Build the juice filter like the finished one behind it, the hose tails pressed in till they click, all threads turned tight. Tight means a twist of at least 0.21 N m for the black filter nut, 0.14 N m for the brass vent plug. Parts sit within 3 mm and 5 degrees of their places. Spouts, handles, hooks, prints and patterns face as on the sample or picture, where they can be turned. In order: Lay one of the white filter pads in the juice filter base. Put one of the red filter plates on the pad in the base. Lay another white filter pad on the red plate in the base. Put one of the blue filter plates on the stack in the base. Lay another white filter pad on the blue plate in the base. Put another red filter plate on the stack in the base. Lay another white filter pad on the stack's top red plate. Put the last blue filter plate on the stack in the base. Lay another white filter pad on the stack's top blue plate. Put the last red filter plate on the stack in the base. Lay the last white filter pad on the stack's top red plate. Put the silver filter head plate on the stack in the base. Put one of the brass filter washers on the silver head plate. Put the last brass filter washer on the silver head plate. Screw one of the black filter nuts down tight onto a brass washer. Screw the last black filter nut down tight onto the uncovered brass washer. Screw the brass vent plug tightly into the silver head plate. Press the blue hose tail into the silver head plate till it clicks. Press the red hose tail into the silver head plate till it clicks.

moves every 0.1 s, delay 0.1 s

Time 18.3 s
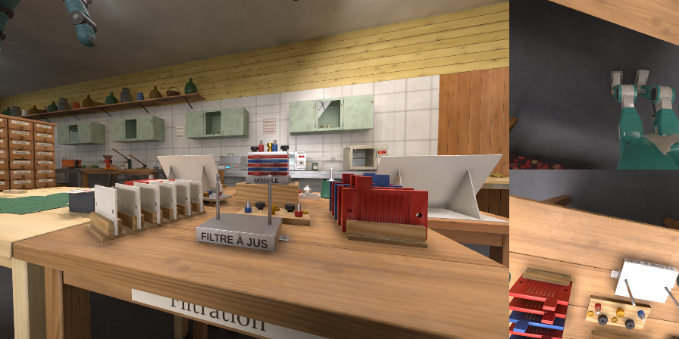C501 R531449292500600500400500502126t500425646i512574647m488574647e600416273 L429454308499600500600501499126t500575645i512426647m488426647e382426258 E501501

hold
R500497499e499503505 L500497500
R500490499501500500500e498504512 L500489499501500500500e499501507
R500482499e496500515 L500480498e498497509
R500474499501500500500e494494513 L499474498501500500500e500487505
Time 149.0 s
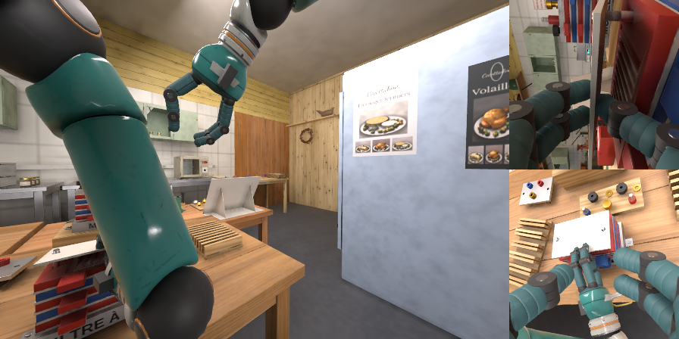C501 R471482328440575529574537557030t500476645i512523647m488523646e570424273 L437537328420505560502600495000t500507645i512493646m488492646e452465291 E501501

hold
L500499500
hold
hold
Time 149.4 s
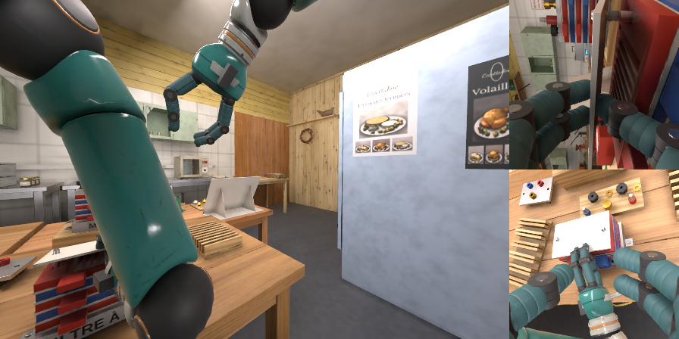C501 R471482328441575529574537557030t500476645i512523647m488523646e570423273 L437537328420505560503600495000t500507645i512493646m488492646e451464291 E501501

L500499500499500499500
L500498501498500499500t500485492i500514493m500514493
L500497501498500499500t500495498i500505498m500505498
Lt500501500i500499500m500499500
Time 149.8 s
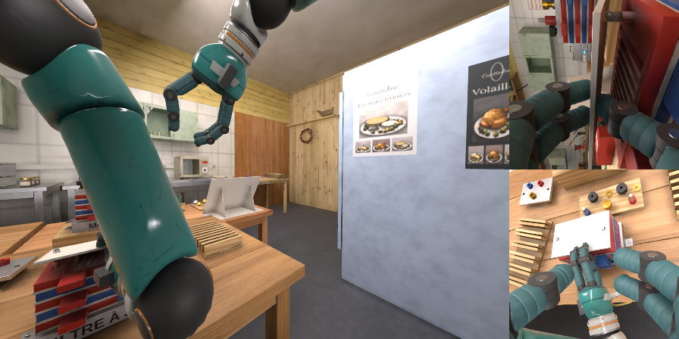C501 R471482328440575529574537557030t500476645i512523647m488523646e570423273 L436536328420507560504600494000t500508645i512493646m488492646e451463291 E501501

L500498500t500502500i500498500m500498500
L501499499t500503500i500497500m500497500
L503501497t500504500i500496500m500496500
L506504495t500505500i500495500m500495500
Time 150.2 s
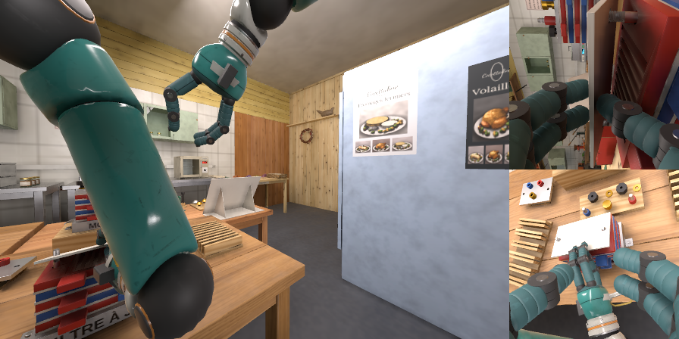C501 R471482328440575529574537557030t500476645i512523647m488523646e570424273 L437536328421508560504600493004t500511645i512490647m488489647e450462291 E501501

L509505494t500504500
L511505492
L512502490
L514499488
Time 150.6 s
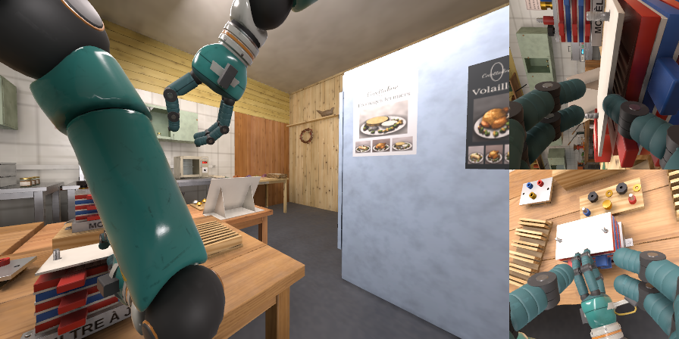C501 R471482328441575529574537557030t500476645i512523647m488523646e570424273 L440537325421508560504600493013t500515645i512486647m488485647e453464291 E501501

L515494488e515494497
L513487489e520484495
L508474493e520469491
L503463496e512459489
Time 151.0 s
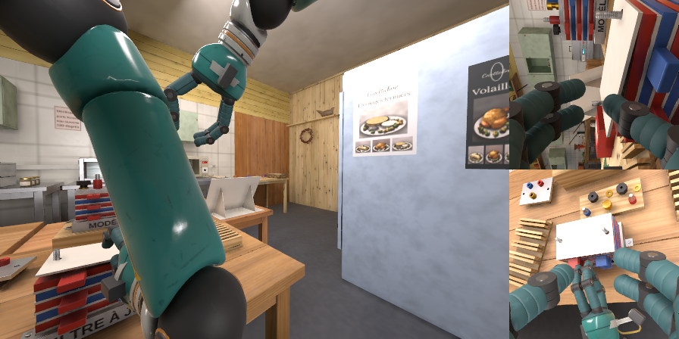C501 R471482328441575529574537557030t500476645i512523647m488523646e570423273 L446533320421508560504600492013t500516645i512485647m488485647e459462290 E501501

L501457499
L500459499
L500467500
L500478500
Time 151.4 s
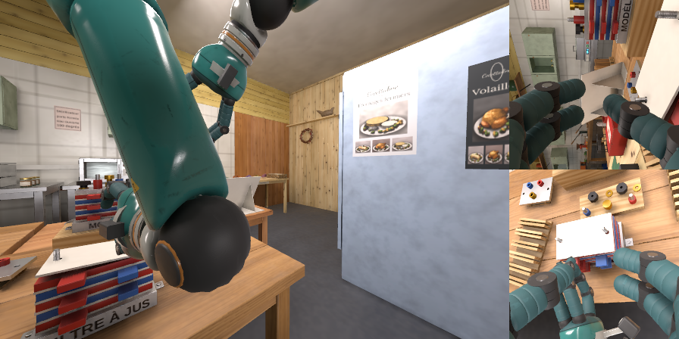C501 R471482328440575529574537557030t500476645i512523647m488523646e570424273 L447516319421508560504600493013t500516645i512485647m488485647e460444285 E501501

L500489500
L500496500
hold
hold
B504501500
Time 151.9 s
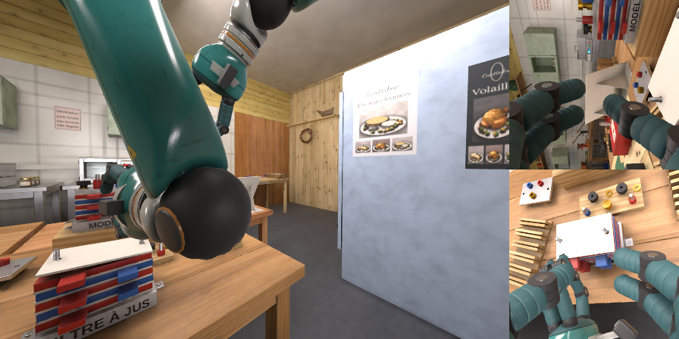C501 R471482328440575529574537557030t500476645i512523647m488523646e570424273 L447512319421508560504600493013t500516645i512485647m488485647e459439283 E501501

B515505500
B529510500
B542514500
B551517500
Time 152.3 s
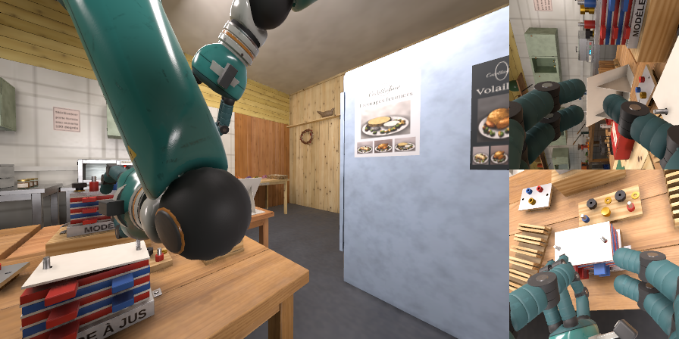C501 R471481327440575529574537557030t500476645i512523647m488523646e571424272 L447511319421507560504600493013t500516645i512485647m488485647e459439282 E501501

B553518500
B548516500
B537513500
B523508500
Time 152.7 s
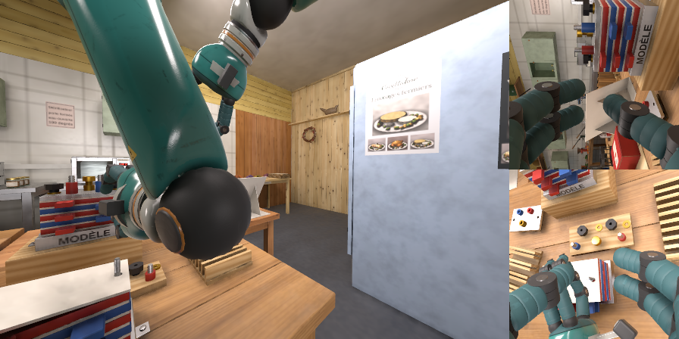C501 R471482328441575528574537557030t500476645i512523647m488523646e571423270 L447512319421508560504600492013t500516645i512485647m488485647e460439280 E501501

hold
hold
hold
hold
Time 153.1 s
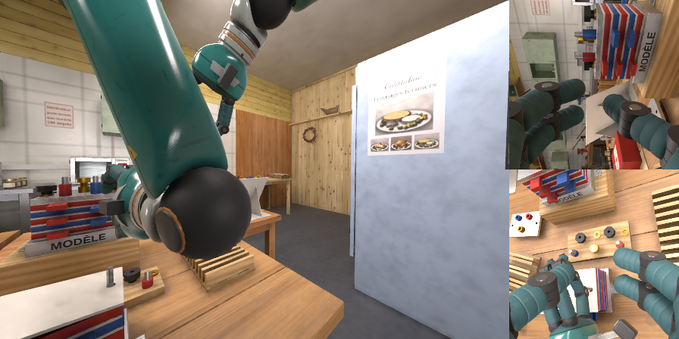C501 R471481327440575529574537557030t500476645i512523647m488523646e570424274 L447512320420508560504600493013t500516645i512485647m488485647e459439284 E501501

hold
hold
hold
hold
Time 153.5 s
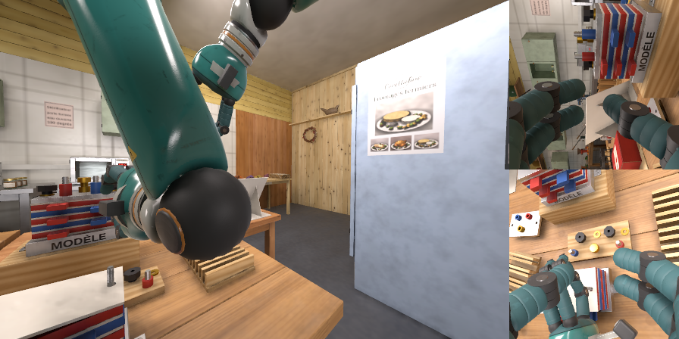C501 R471482328441575528574537557030t500476645i512523647m488523646e570424273 L447512319421508560504600492013t500516645i512485647m488485647e459439283 E501501

hold
hold
E504504
E524523
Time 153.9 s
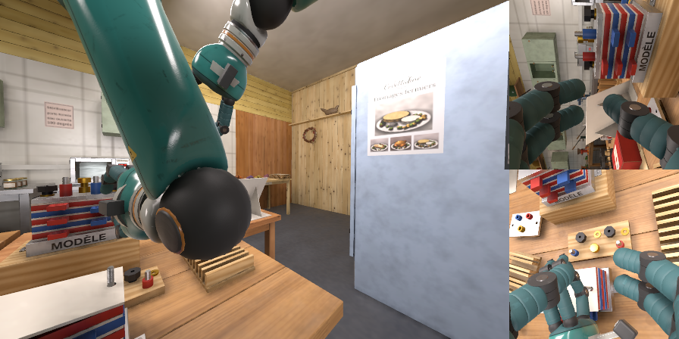C501 R471482328441575529574537557030t500476645i512523647m488523646e570423273 L447512320421508560504600493013t500516645i512485647m488485647e459439283 E501501

E555551
E583577
E594587
E583577
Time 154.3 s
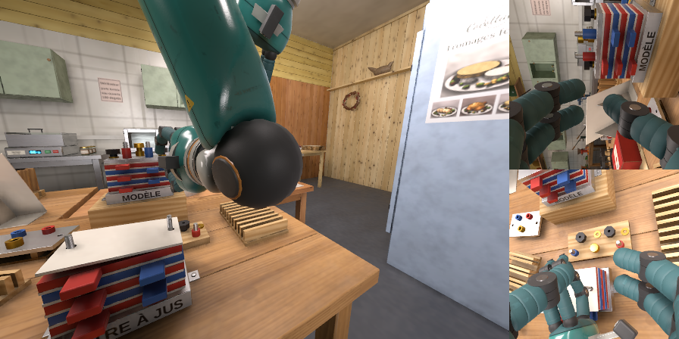C514 R495477332449575541585537538030t500476645i512523647m488523646e579419257 L469507330436508577502600492013t500516645i512485647m488485647e473434292 E514514

E553550
hold
hold
hold
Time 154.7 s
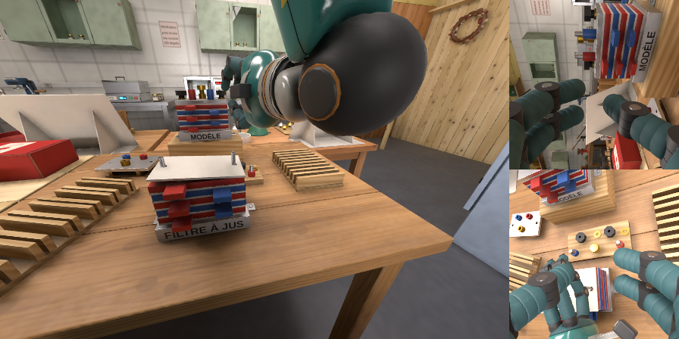C526 R519472332460575552591537518030t500476645i512523647m488523646e584414239 L494502336456508589500600492013t500516645i512485647m488485647e489429298 E527526

hold
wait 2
L496501501500500496500t500506501i500495500m500495500
L492502503501499492500t500514501i500486500m500487500
L486503506502498487500t500521500i500479500m500479500
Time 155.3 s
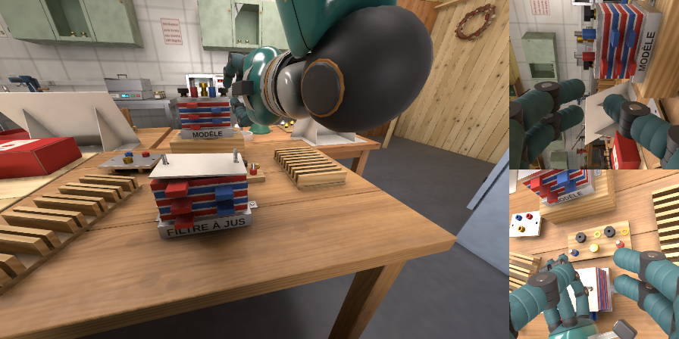C527 R520472332460575552591537517030t500476645i512523647m488523646e584414239 L494502336456509590502600492015t500517645i512484647m488484647e488429299 E528527

L482505508502498482500t500525500i500474500m500474500
L478506509502497478500t500527500i500473500m500473500
L476507510502495476500t500527499i500472499m500472499
L474507511502493475500t500525499i500475499m500475499
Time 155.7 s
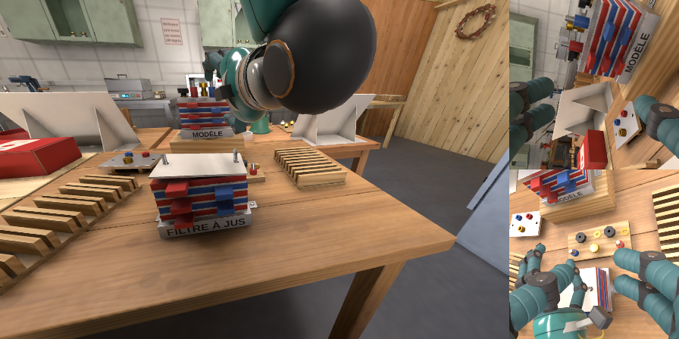C527 R520472332460575552591537517030t500476645i512523647m488523646e584414239 L487504339456517588527596495070t500544646i512457647m488457647e480427303 E528527

L473507512502492475500t500517499
L473508512501491475500
L474508512501490475500i500497500
L474508512500489476500
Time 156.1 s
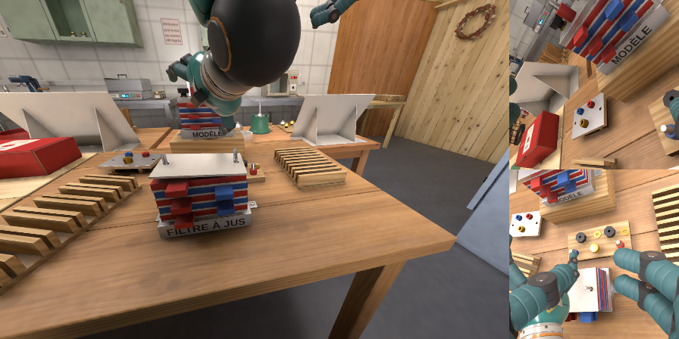C527 R520472332460575552591537517030t500476645i512523647m488523646e584414239 L475507344455532584561579502118t500569645i512433647m488433647e463425309 E528527

L474508512499488477500t500499500e443506510
L474508512499487477500t500499500e438511508
L474508513499487478500e437514504
L475507514498487479500e444513498
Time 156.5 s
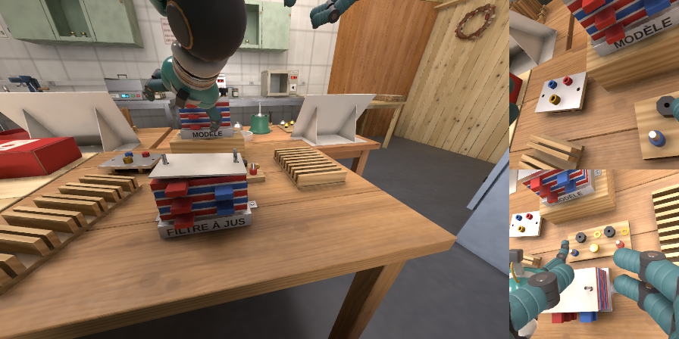C527 R520472332460575552591537517030t500476645i512523647m488523646e584414239 L464511349455548575583554515119t500569645i512432647m488433646e440427313 E528527

L474508513497485479500e445517495
L475507514497485479500
L475508513497485481500
L475508513496484482500
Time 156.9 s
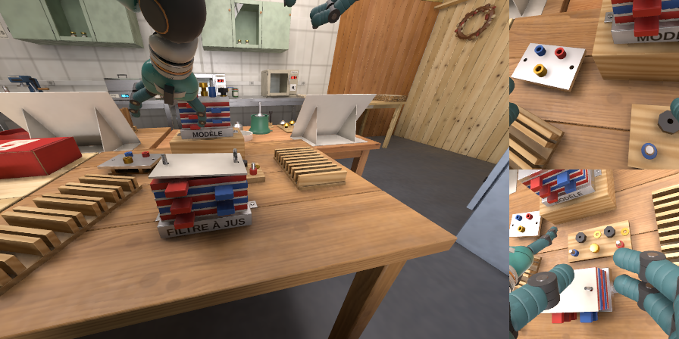C527 R520472332460575552591537517030t500476645i512523647m488523646e584414239 L453514355457565563590527533119t500569645i512432647m488433646e416433311 E528527

L475509513496484482500
L475509514496483482500
L475509513495483483500
L475510513494482483500
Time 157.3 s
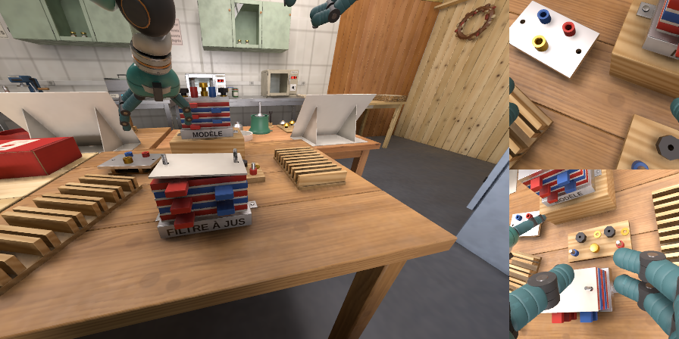C527 R520472332460575552591537517030t500476645i512523647m488523646e584414239 L442519361463579549584506554119t500569645i512432647m488433646e403436306 E528527

L474511514494482484500
L474511514494482484500
L473511513494481485500
L473512514494481486500
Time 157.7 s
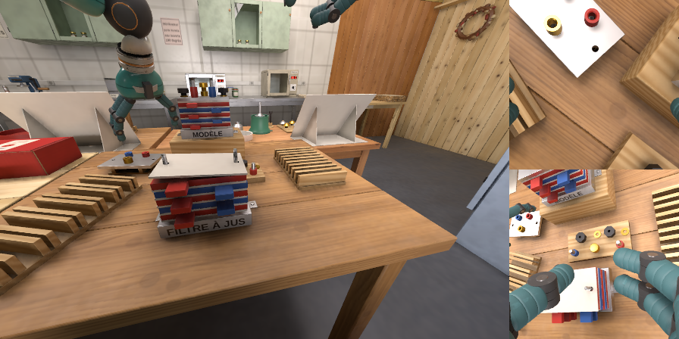C527 R520472332460575552591537517030t500476645i512523647m488523646e584414239 L431523366472590533566494575119t500569645i512432647m488433646e395439302 E528527

L473513514494480486500
L471515513494480487500e500505502
L471515513493479488500
L472516513493479489500
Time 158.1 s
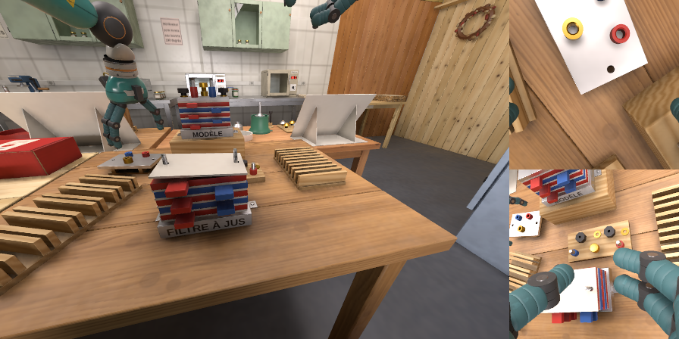C527 R520472332460575552591537517030t500476645i512523647m488523646e584414239 L419529371484597517539491591119t500569645i512432647m488433646e393442302 E528527

L473517511494480490500
L475516510495482492500
L479514508496484493500
L483511506497488495500
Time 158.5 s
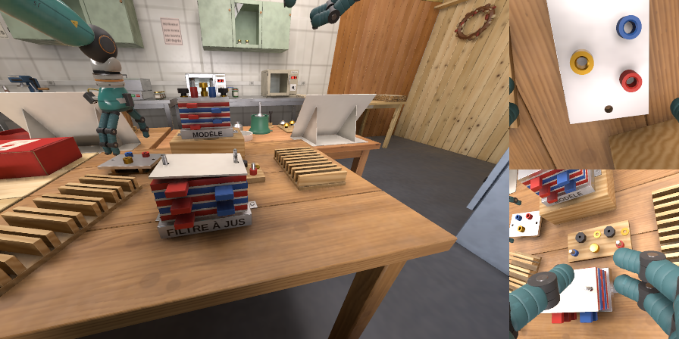C527 R520472332460575552591537517030t500476645i512523647m488523646e584414239 L407537376495600505510496599119t500569645i512432647m488433646e396447305 E528527

L488508504497492497500
L494505502498495499500
hold
L499500500
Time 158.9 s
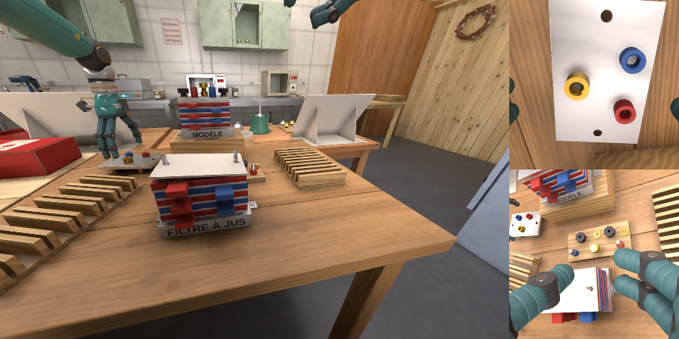C527 R520472332460575552591537517030t500476645i512523647m488523646e584414239 L402541377500600500496500600119t500569645i512432647m488433646e398452308 E528527

hold
hold
hold
R497501497501496498500 L500506502
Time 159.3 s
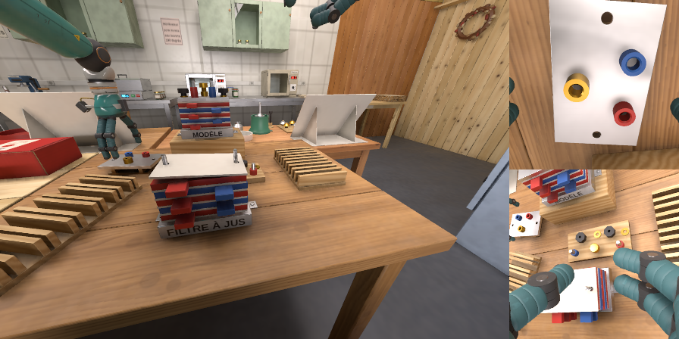C527 R520472332460575552591537517030t500476645i512523647m488523646e584414239 L402541377500600500495500600119t500569645i512432647m488433646e398452308 E528527

R492502493503490496500 L501513505500501500500t500495500i500504500m500504500
R487503488506483493500 L501520505i500505500
R483504484508477491500 L501522504t500497501i500502501m500503501
R479503481510472490500 L501521502t500486503i500511502m500511502
